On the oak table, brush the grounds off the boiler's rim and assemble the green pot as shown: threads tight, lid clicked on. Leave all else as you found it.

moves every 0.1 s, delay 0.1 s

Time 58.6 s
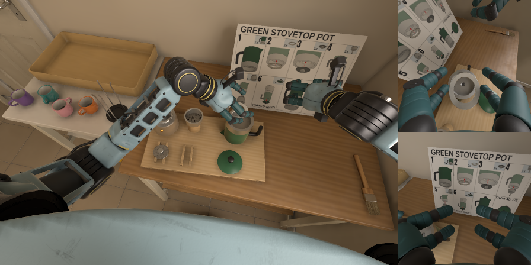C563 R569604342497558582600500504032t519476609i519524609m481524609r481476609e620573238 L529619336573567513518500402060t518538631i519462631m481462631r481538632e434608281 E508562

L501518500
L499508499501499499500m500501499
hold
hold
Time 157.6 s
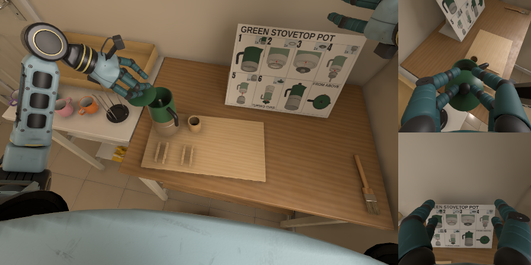C563 R583557351513534593599500486105t519440631i519561631m481560631r481440631e624547242 L457604345561576521532500405014t519517629i519487628m481483630r481516630e405603271 E508562

Lt500489495i500516491m500525487
Lt500496498i500506496m500523488r500477488
Lt500503501i500497501m500514494r500486494
Lt500509503i500488505m500505498r500496498
Lt500512504i500483506m500498500r500502500
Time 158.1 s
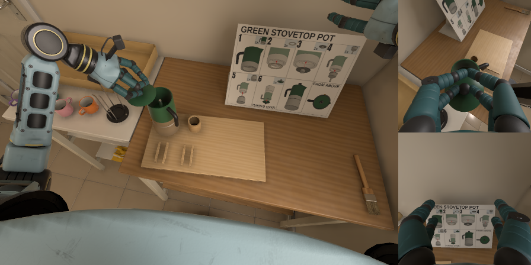C563 R583557351513534593599500486105t519440631i519561631m481560631r481440631e624547242 L457604345561576521532500405000t519511626i519497624m481484629r481516629e405603271 E508562

Lt500506502i500491503m500505498r500495498
Lt500493498i500509496m500517493r500483493
Lt500484494i500523489m500527487r500473487
Lt500486494i500520490
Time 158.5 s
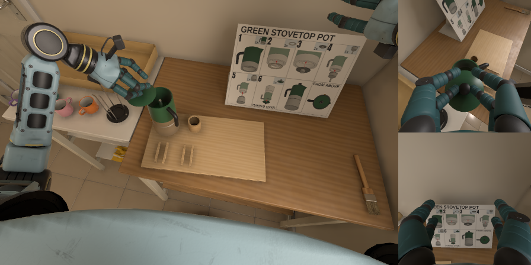C563 R583557351513534593599500486105t519440631i519561631m481560631r481440631e624547242 L457604345561576521532500405014t519517629i519487627m481484629r481516629e405603271 E508562

Li500511494m500525487r500475487
Lt500498499i500503498m500520490r500479490
Lt500504502i500494503m500511496r500489496
Lt500511504i500485506m500502500r500498500
Lt500512504i500483507m500498501r500502501
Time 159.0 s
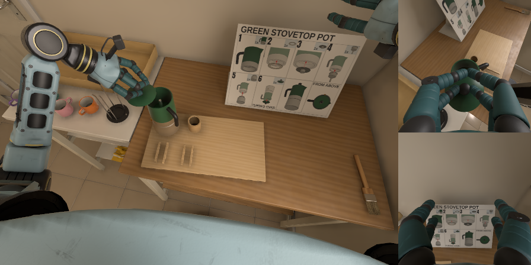C563 R583557351513534593599500486105t519440631i519561631m481560631r481440631e624547242 L457604345561576521532500405000t519511626i519497624m481484629r481516629e405603271 E508562

Lt500501500i500499501m500511496r500489496
Lt500487495i500516492m500523489r500477489
Lt500483493i500523488m500526486r500474486
Lt500489495i500516491m500525487r500475487
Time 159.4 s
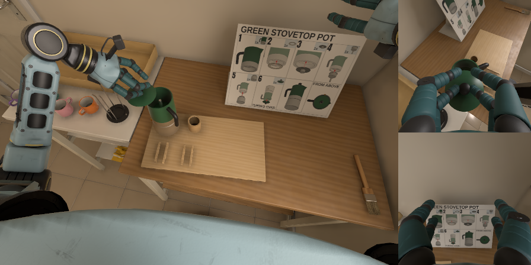C563 R583557351513534593599500486105t519440631i519561631m481560631r481440631e624547242 L457604345561576521532500405000t519511627i519495625m481484630r481516630e405603271 E508562

Lt500495498i500508495
Lt500502501i500499501m500516493r500484493
Lt500508503i500490504m500507498r500494498
Lt500513504i500483506m500498500r500502500
Lt500506502i500490503m500505498r500495498
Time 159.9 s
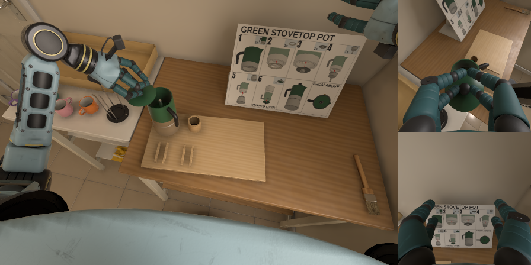C563 R583557351513534593599500486105t519440631i519561631m481560631r481440631e624547242 L457604345561576521532500405010t519516629i519490627m481483630r481517630e405603271 E508562

Lt500494498i500507497m500517493r500483493
Lt500484493i500522489m500526487r500473487
Lt500486494
Lt500493497i500511494r500475487
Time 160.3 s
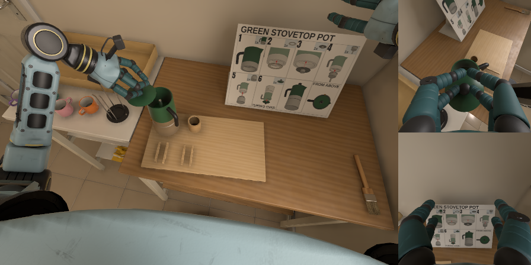C563 R583557351513534593599500486105t519440631i519561631m481560631r481440631e624547242 L457604345561576521532500405000t519509626i519498623m481484629r481515629e405603271 E508562

Lt500499500i500502499m500520491r500481491
Lt500505502i500494503m500511496r500490496
Lt500511504i500485506m500501500r500499500
Lt500511504i500484506m500498501r500502501
Lt500504501i500494502m500505498r500495498
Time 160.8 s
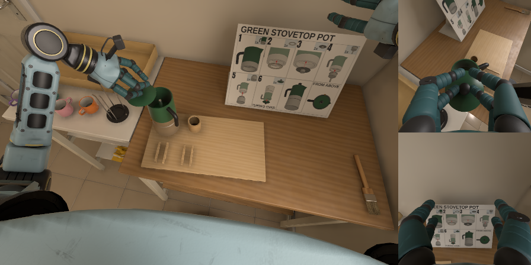C563 R583557351513534593599500486105t519440631i519561631m481560631r481440631e624547242 L457604345561576521532500405015t519519629i519487628m481482630r481517630e405603271 E508562

Lt500491497i500512495m500518493r500482493
Lt500483493i500524488m500527486r500473486
hold
Lt500493497i500511494m500525487r500475487
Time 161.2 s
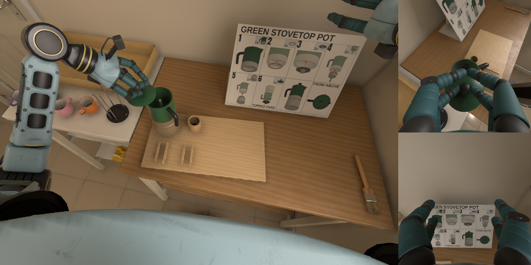C563 R583557351513534593599500486105t519440631i519561631m481560631r481440631e624547242 L457604345561576521532500405000t519509626i519498623m481484629r481515629e405603271 E508562

Lt500499500i500502499m500520491r500480491
Lt500505502i500493503m500511496r500490496
Lt500511504i500484506m500501500r500499500
Lt500511503i500484506m500498500r500502500
Lt500501500i500499501m500510496r500490496
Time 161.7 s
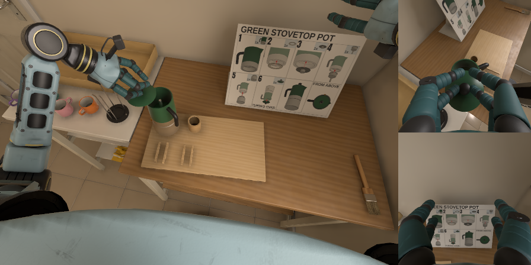C563 R583557351513534593599500486105t519440631i519561631m481560631r481440631e624547242 L457604345561576521532500405016t519519629i519487628m481482630r481517630e405603271 E508562

Lt500488495i500516492m500522490r500478490
Lt500484493i500523488m500526487r500474487
Lt500488495i500517491
Lt500495498i500508496
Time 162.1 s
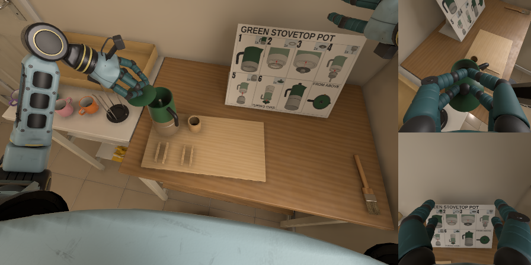C563 R583557351513534593599500486105t519440631i519561631m481560631r481440631e624547242 L457604345561576521532500405000t519510626i519498623m481484629r481515629e405603271 E508562

Lt500501501i500500501m500517493r500483493
Lt500507503i500491504m500508497r500493497
Lt500513504i500483506m500498500r500502500
Lt500507503i500489504m500504499r500497499
Lt500495498i500506497m500516493r500484493
Lt500484493i500522489m500527487r500473487
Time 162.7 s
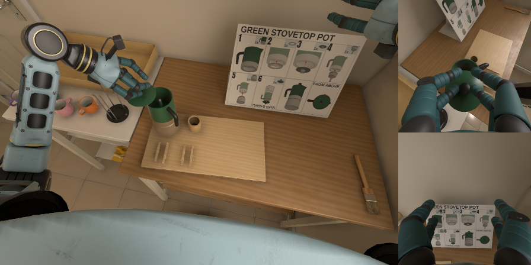C563 R583557351513534593599500486105t519440631i519561631m481560631r481440631e624547242 L457604345561576521532500405017t519520630i519486628m481483630r481517630e405603271 E508562

Lr500474487
Lt500492497i500512494
Lt500500501i500500501m500517493r500483493
Lt500507503i500491504m500507497r500492497
Lt500512504i500482506m500498501r500502501
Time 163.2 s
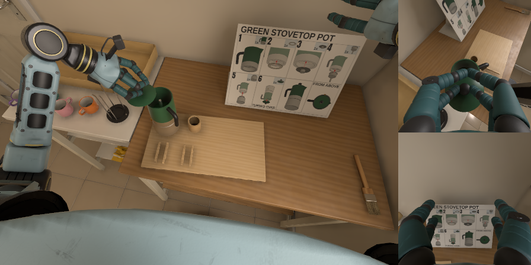C563 R583557351513534593599500486105t519440631i519561631m481560631r481440631e624547242 L457604345561576521532500405000t519510627i519497624m481484629r481516629e405603271 E508562

Lt500508502i500489504m500503499r500497499
Lt500495498i500506497m500516494r500484494
Lt500484493i500522488m500527486r500473486
Li500521489m500526487r500474487
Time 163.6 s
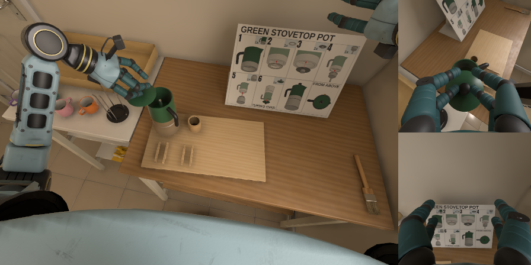C563 R583557351513534593599500486105t519440631i519561631m481560631r481440631e624547242 L457604345561576521532500405014t519518629i519487628m481483630r481516630e405603271 E508562

Lt500492497i500512494r500475487
Lt500500501i500501500m500518492r500482492
Lt500506503i500492504m500509497r500492497
Lt500512504i500483506m500499500r500502500
Lt500509503i500488505m500502499r500498499
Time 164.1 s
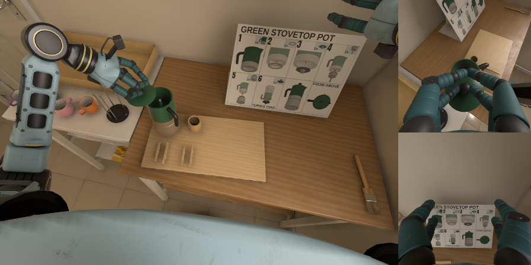C563 R583557351513534593599500486105t519440631i519561631m481560631r481440631e624547242 L457604345561576521532500405002t519513628i519495625m481484630r481516630e405603271 E508562

Lt500497498i500504498m500515494r500485494
Lt500485493i500521489m500526487r500474487
L501500499t500485494i500521489r500474487
L503500499i500513493
